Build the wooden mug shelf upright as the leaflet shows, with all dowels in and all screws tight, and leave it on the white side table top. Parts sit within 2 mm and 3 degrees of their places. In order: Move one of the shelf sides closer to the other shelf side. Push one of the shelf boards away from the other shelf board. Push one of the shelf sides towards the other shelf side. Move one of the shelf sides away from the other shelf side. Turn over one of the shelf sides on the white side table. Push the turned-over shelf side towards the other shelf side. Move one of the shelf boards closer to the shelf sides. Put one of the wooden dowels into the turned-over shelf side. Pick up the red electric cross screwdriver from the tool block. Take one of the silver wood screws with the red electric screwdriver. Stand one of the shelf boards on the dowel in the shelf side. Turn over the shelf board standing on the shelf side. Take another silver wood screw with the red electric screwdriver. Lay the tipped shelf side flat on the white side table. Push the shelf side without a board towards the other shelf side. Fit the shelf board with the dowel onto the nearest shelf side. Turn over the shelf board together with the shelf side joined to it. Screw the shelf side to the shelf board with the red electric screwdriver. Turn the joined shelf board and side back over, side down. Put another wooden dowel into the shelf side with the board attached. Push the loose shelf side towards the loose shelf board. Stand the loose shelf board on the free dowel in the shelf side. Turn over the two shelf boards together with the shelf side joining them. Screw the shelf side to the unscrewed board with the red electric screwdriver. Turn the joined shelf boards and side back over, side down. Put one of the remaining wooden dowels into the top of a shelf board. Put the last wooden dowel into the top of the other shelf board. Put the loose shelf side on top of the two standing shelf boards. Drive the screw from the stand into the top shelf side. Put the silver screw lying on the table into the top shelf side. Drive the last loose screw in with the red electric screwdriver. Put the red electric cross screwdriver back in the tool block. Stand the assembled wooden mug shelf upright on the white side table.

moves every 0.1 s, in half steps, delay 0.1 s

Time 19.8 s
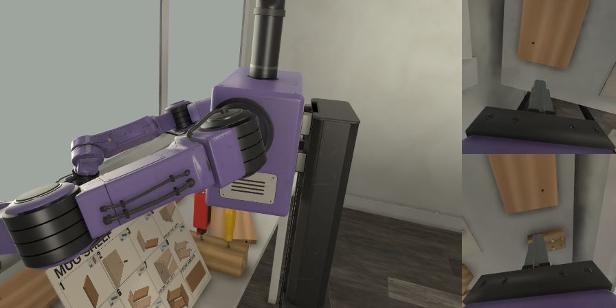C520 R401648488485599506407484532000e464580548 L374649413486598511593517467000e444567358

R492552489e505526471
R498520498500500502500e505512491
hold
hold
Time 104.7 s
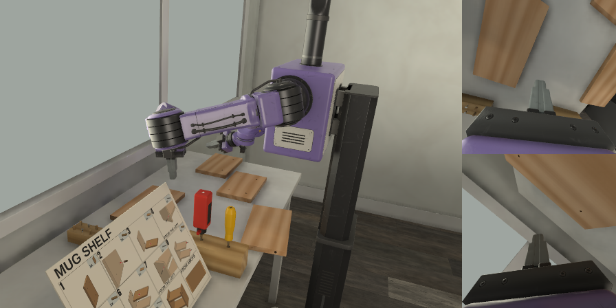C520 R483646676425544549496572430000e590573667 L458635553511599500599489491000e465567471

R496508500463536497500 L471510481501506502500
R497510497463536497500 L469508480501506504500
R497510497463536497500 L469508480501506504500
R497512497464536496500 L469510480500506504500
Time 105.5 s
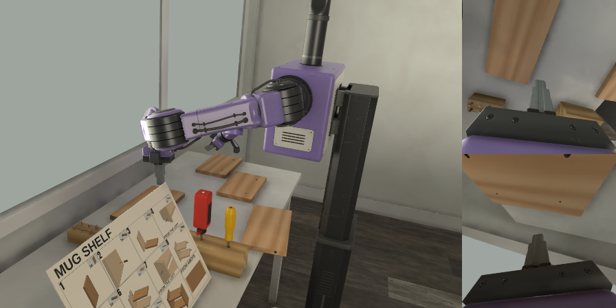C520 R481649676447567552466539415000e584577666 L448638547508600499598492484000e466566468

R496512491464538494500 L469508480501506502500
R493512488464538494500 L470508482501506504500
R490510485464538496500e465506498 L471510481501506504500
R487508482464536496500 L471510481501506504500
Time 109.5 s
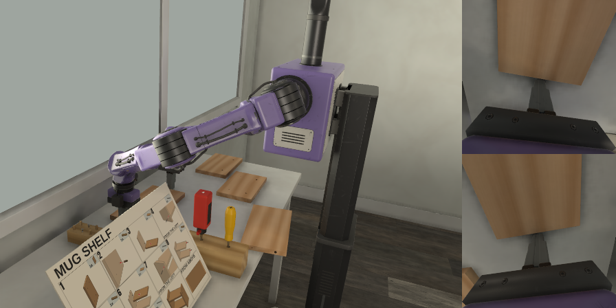C520 R449672607500600499406500535000e529597623 L421672532500600500594500466000e469579474

R494502485 L506502515
R496500482 L506500517
hold
hold
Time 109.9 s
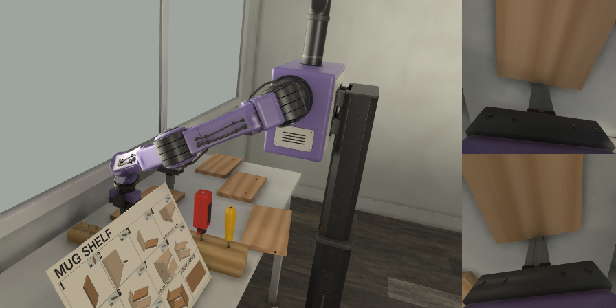C520 R449673606500600501406500535000e528597621 L422673533499600499594501466000e469580476

hold
R496486482 L508486516
R496472484496498501500 L513472517
R499460492496492501500 L529460521504494499500
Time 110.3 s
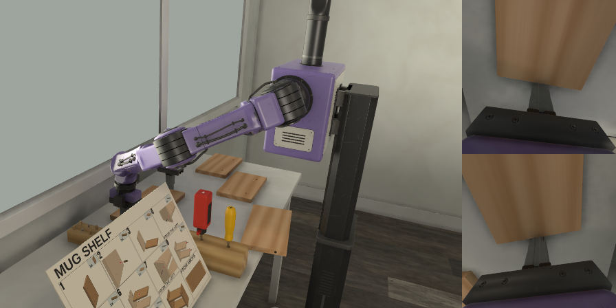C520 R449673606501600501406500535000e528597621 L422673533499600498594500466000e469580476

R505454502496484501500 L552456525504488499500
R511458513496476501500 L580460530504478499500
R513464518496470501500 L596464534504472499500
R514470520496466501500 L605470540504470499500
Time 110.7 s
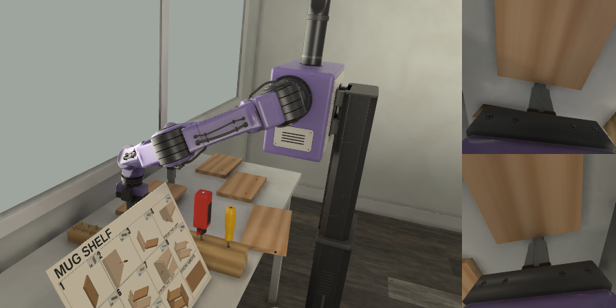C520 R450667610500600502404500527000e530596626 L429667534499600498597501474000e468577471

R513472518494466500500 L605472540506470498500e509504473
R509478507494474500500 L579478534506478498500
R507486495 L549484527
hold
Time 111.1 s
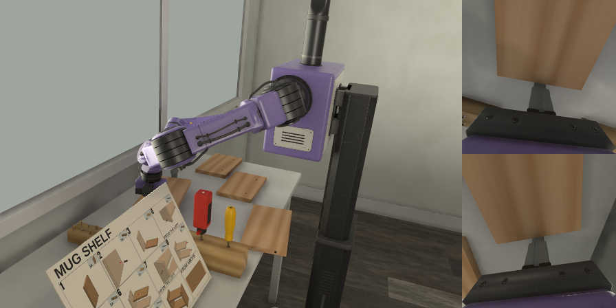C520 R452664615500600502401500512000e532594633 L443664538499600498599501489000e470576466

hold
hold
hold
hold
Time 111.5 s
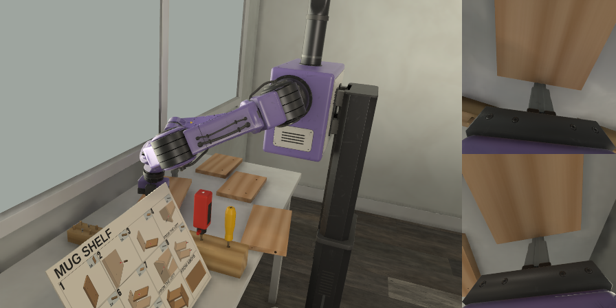C520 R452664616500600502401500510000e533594634 L444664538500600498600500491000e470577466

B499500496
B497500488
B494500476
R502492482 L505490519 B492500465
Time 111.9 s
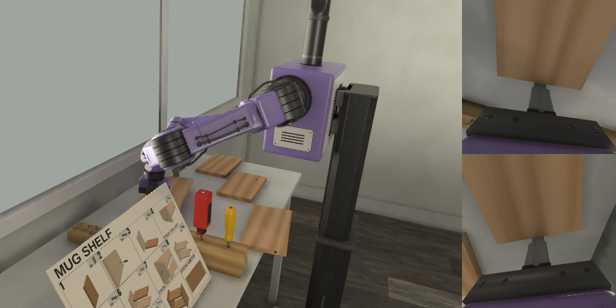C520 R454664618500600502401500512000e534594634 L445664540500600498599500489000e469577467

Re502508495 B489500455
B487501446
R500496482 B484501437
B483501431
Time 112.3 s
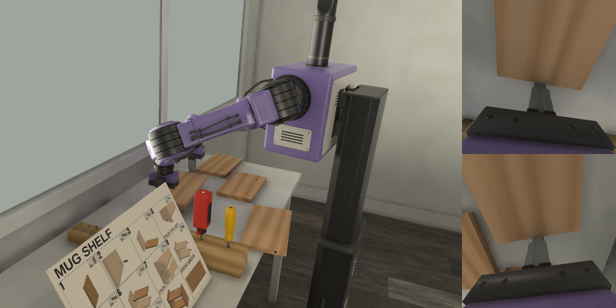C520 R472663632500600502404500526000e551595636 L451664556500600498597500475000e466577479

L509492518 B482501426
R498494482 B481501422
B480502419
B480502418
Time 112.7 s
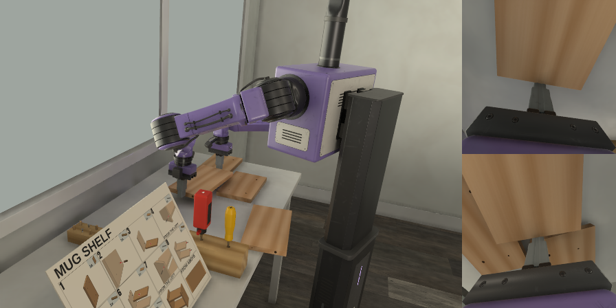C520 R502663648501600501412500547000e580595635 L466664579499600498589500454000e463577499

R495494480 B480502420
B481501424
B482501427
L510492510 B483501432
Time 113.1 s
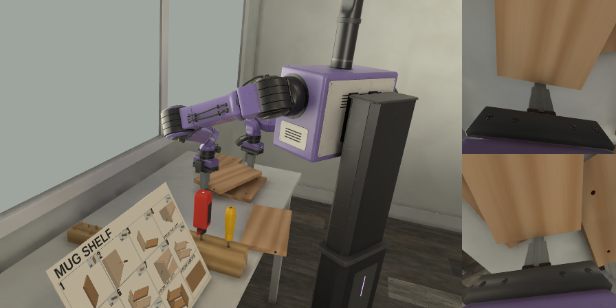C520 R538663658501600501425500566000e611595627 L486664599499600498576500435000e465577523

B485501439
B487501448
R483496485 L512494508 B489501457
B492500467
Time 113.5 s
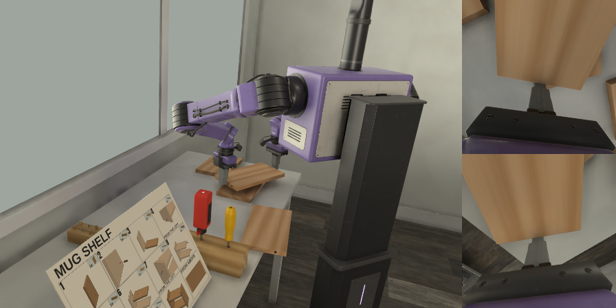C520 R565663659501600501437500578000e633595615 L504663610499600499564500423000e470577540

R480494485 L510494507 B495500479
B498500490
R479496488 L510496508
hold
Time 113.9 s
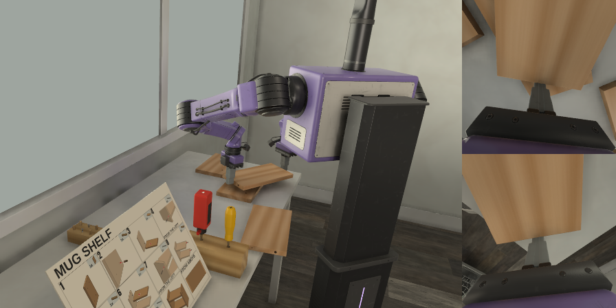C520 R573663658501600501442500581000e640595610 L510663613498600499559500420000e472577545

hold
hold
hold
R499476487497490503500 L542474492503494497500
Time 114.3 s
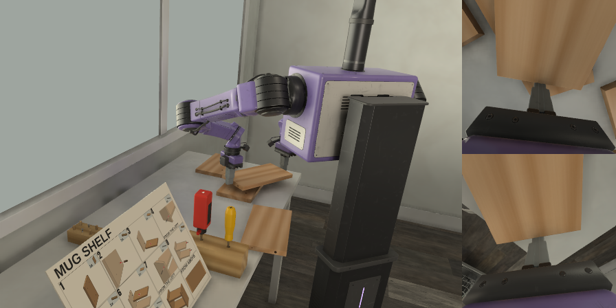C520 R572663658501600501442500581000e639595610 L509664613499600499559500420000e472577545

R513460488497482503500 L570456475503486497500
R530460488497472503500 L604456459503476497500
R540474485496466505500 L623468449505470498500
R540490485496462505500 L635486445503464497500
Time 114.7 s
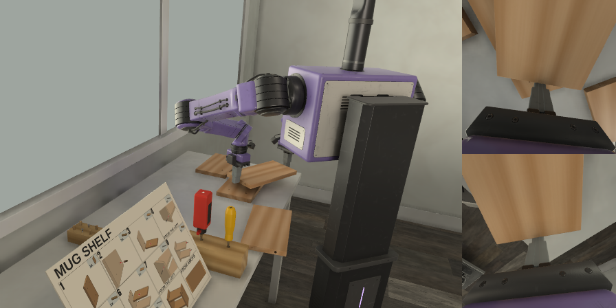C520 R577659659502600502434500575000e644593611 L518660607498600499566500425000e472576545

R535504486496460505500 L637500444504462495500e531540514
R527516487497458503500 L639512446504460495500e542552518
R520524486495454502500 L635520449506458496500e550558519
R512532485495454502500 L631526454505458498500e558560522
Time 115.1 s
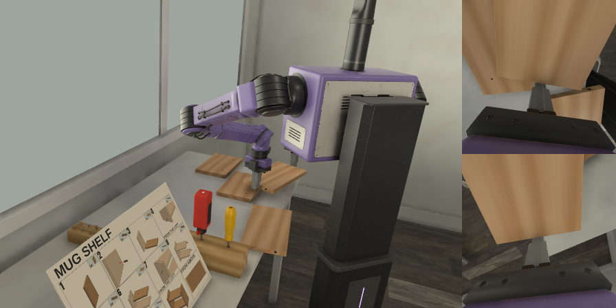C520 R584660660501600502420500560000e652592612 L538661597498600498581500441000e475581547

R506536485495456502500 L624530462505458498500
R500542483495462502500 L605536472505464498500
R495546481495468502500 L584540483506470496500
R492550482e484520485 L555540496
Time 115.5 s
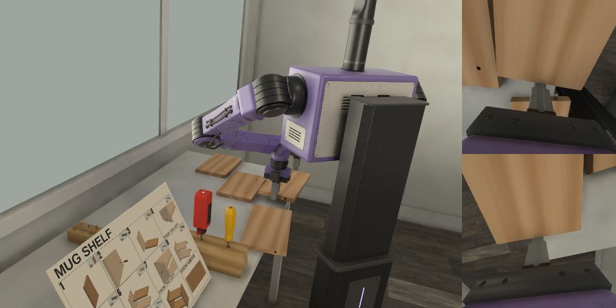C520 R587666660501600502408500540000e653593611 L556667589498600497592501461000e485590550

R490546481 L532538506508490497500
R490532481 L515524512507496498500
hold
R490506481495498502500
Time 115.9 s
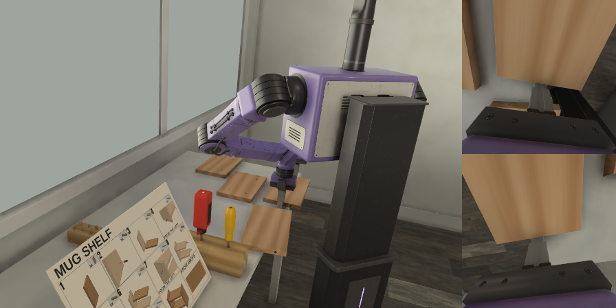C520 R587673660501600502406500534000e651595610 L561673587499600498594500467000e490595550

hold
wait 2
R494500489 L502500507
R497500497 L498500499
R499496502 L497496492
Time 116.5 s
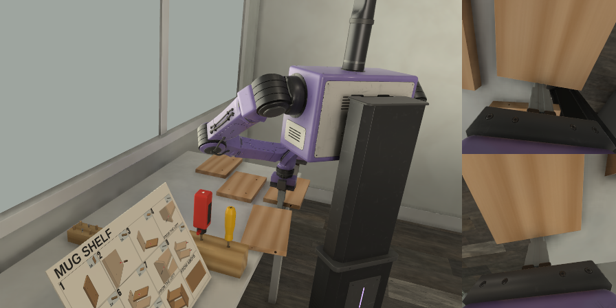C520 R587673660501600502406500534000e651595609 L561673587499600499594500467000e490595550

R501490509 L494490487
R503466514 L494466483
R507444516 L493446484
R505448510 L495450490
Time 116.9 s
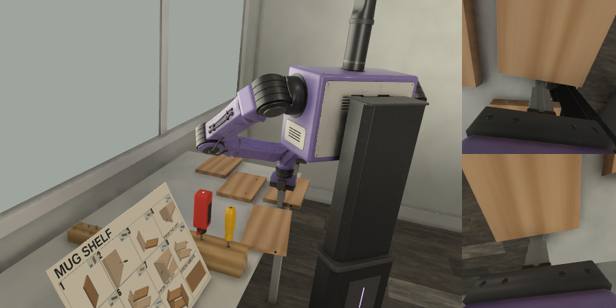C520 R587671661500600500406500534000e650594610 L560672585500600500594500466000e488595548

hold
L501488496
hold
hold
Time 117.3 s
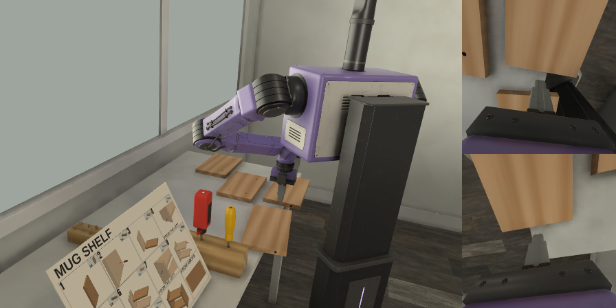C520 R588665662500600500406500534000e652592612 L560665584500600501594501466000e485592549

hold
R497466492500506500500 L473476487500498500521
R491434484500512500500e519486507 L442456473500494500500e445474459
R481408471500522500500e522482509 L407452458500490500500e420460429
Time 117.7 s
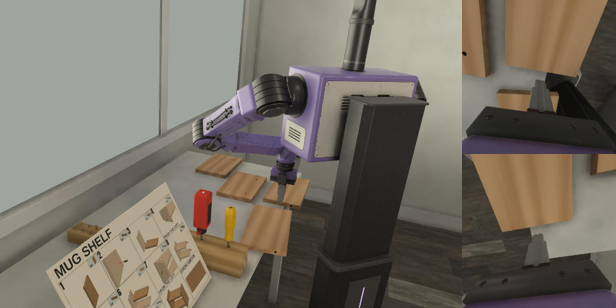C520 R587664662500600500406500534000e653591612 L559665584500600500594500467010e485591549

R473404459500528500500 L386464445500488500500e412454406
R469404454500534500500 L376476439500488500500e414448390
R469410454498534499500 L372482438498488499500e420442379
R478434468498526499500 L370484437498488499500e431434373
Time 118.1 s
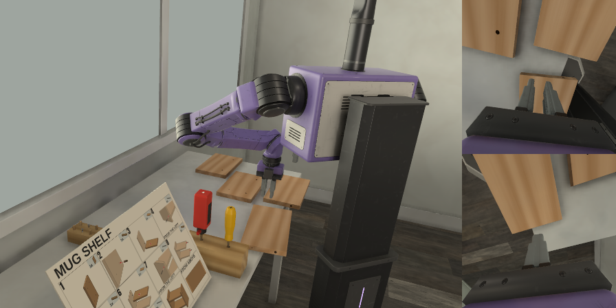C520 R584650657500600500411499546000e656589614 L543658576500600501596500472021e471585535

R488464480 L370484437497488501500e443428371
L370484437499486502500
R499496497500502500500 L370484437499486502500
L372484438500486500500
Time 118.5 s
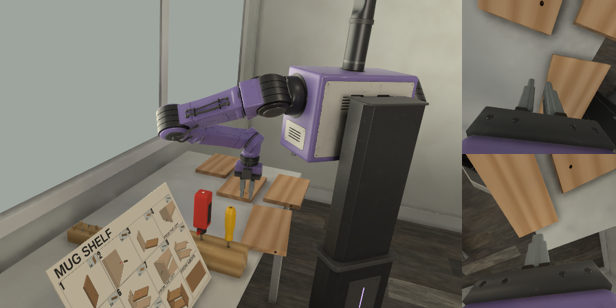C520 R581641653500600500417500556000e656587615 L522655566500600500598500479021e461573515

L372484438500488500500
L372484438500488500500
L370484437499488502500
L370482437499486502500
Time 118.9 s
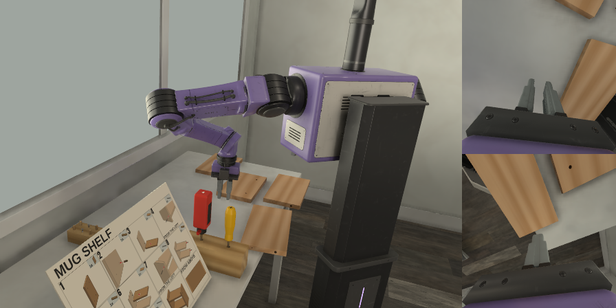C520 R581641653500600500417500556000e656587615 L501653556500600501599500486021e459559495

L370482437500486500500
L370482437500486500500e533432425
L370484437500488500500e533438438
L370484437498488499500e529448451
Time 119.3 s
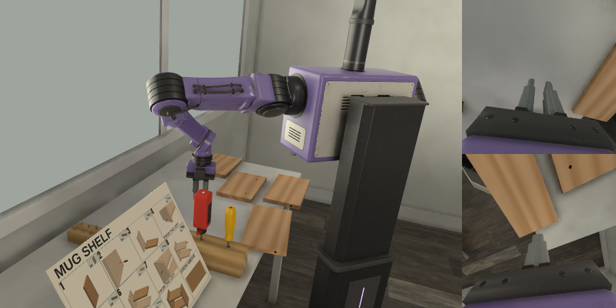C520 R581641653500600500417500556000e656587615 L480650546500600500600500493021e463546480

L369484439498488499500
L369482439500486500500
L369482439499486502500
L370482437499486502500
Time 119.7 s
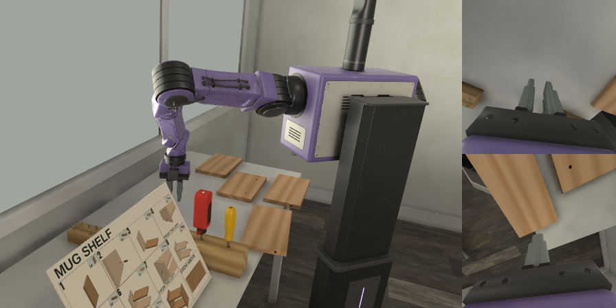C520 R581641653500600500417500556000e656587615 L459648536501600500600499500021e468539472

L370484437499488502500e508492490
L370484437500488500500e503494497
L369484439500488500500
L369484439500488500500
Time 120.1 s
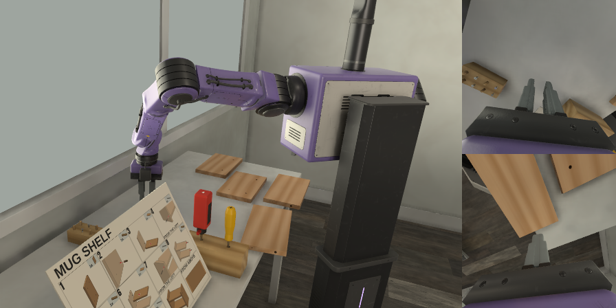C520 R581641653500600500417500556000e656587615 L438645526500600500600500507021e470537470

L370486437499486502500
L372496438499486502500
L377512440499488502500
L406552455500490500500
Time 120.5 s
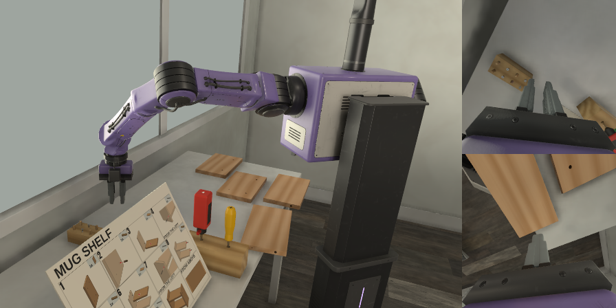C520 R581641653500600500417500556000e656587615 L417643516500600500599500515021e468540471

L439584470
L469576486
L488546493
L497518497
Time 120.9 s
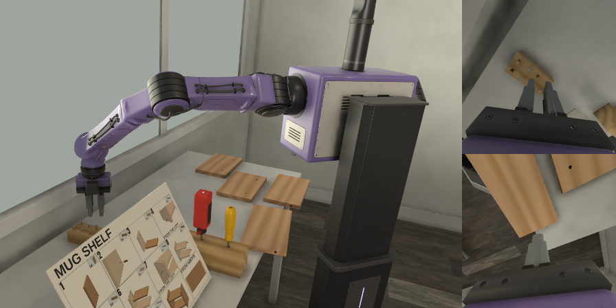C520 R581641653500600500417500556000e656587615 L405653511501600500598499519021e463548479

L501504498
hold
L500500500499500502500
hold
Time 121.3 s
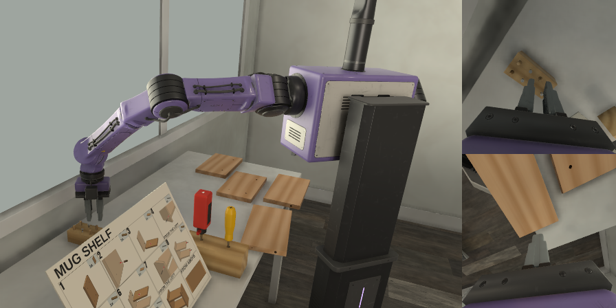C520 R581641653500600500417500556000e656587615 L404655510501600500598500519021e463549480

hold
hold
L504518501502500501500
L506536502
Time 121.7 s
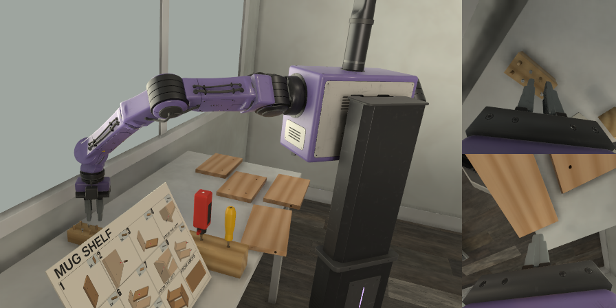C520 R581641653500600500417500556000e656587615 L404655510500600499598500519021e463548480

L505548504
L504544501
L502530501
hold
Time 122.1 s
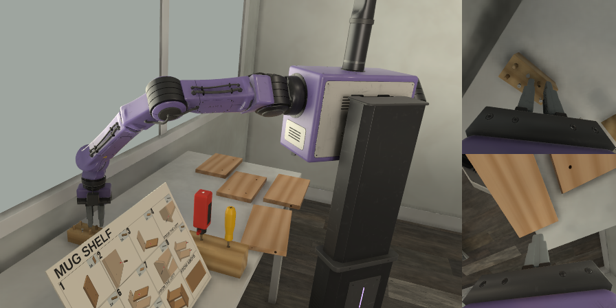C520 R581641653500600500417500556000e656587615 L405661511500600500598500519021e462551483

hold
hold
hold
L500500500500500500479
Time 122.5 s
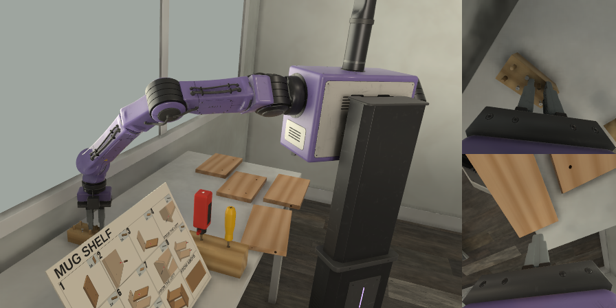C520 R581641653500600500417500556000e656587615 L405663510500600500598500519021e461552484

hold
hold
hold
hold
hold
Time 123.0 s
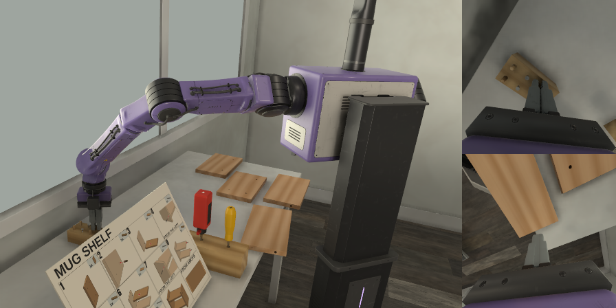C520 R581641653500600500417500556000e656587615 L405663510500600500598500519006e461552484

R530500512 L500480500
R560500523 L502458501
R586500533 L509432505
R596500535 L522418515500502500500e520456459
R598500536 L551432539
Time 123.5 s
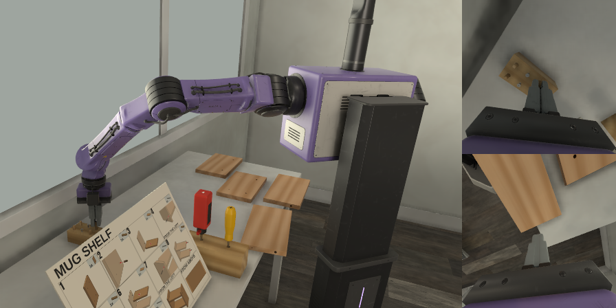C520 R588641656500600500417500556000e661586614 L405658511500600500598500519006e463549481

R592502533 L581458561
R565500525 L604482581501502498500
R537500514 L614494589501502498500
Re506502496 L617496590
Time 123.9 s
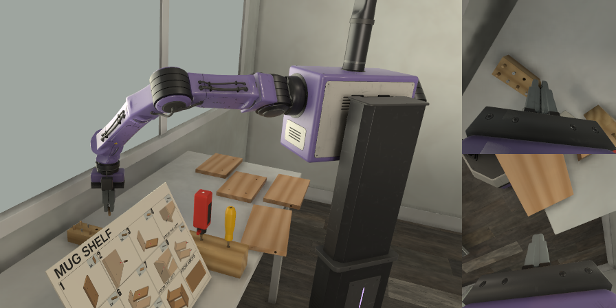C520 R603641661500600500417500556000e671583612 L415650518499600500598501518006e466543475

L617498590501502498500
L619498591500504500500
L619498591
L619498591
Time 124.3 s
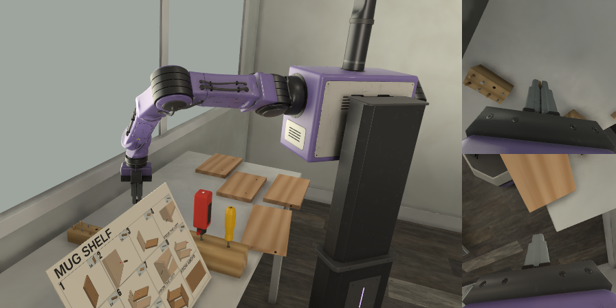C520 R604641661500600500417500556000e672583612 L434649533500600500599500517006e466543475

L619498591501502498500
L619498591501502498500
L619498591
L619498591500504500500
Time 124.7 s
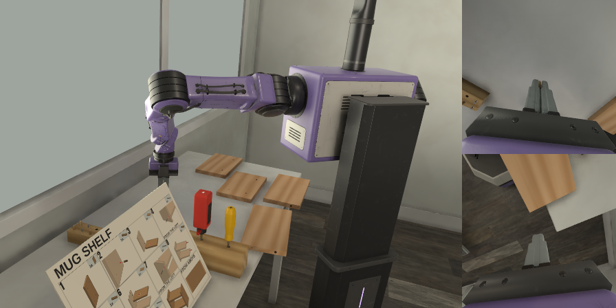C520 R604641661500600500417500556000e672583612 L453649548500600500599500515006e463546479

L619498591
L619498591
L619498591e483558588
L620498589500502500500
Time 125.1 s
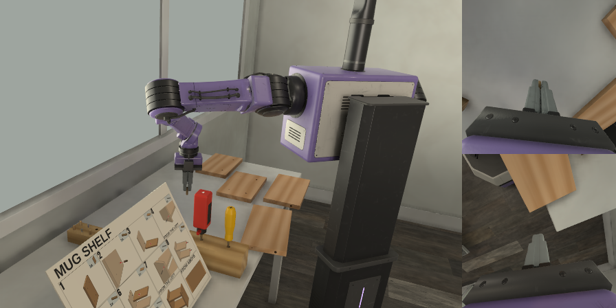C520 R604641661500600500417500556000e672583612 L473649562500600500599500514006e460553490

L620498589
L619498591503504499500
L619498591
L619498591
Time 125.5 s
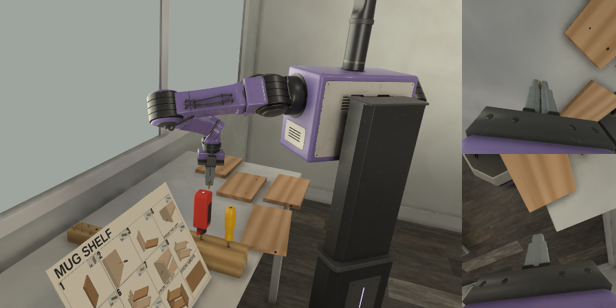C520 R604641661500600500417500556000e672583612 L492648577500600500599500513006e458563506

L617498590500502500500
L618500588500502500500e542550625
L614502587e550546620
L607514578502502501500e557544608
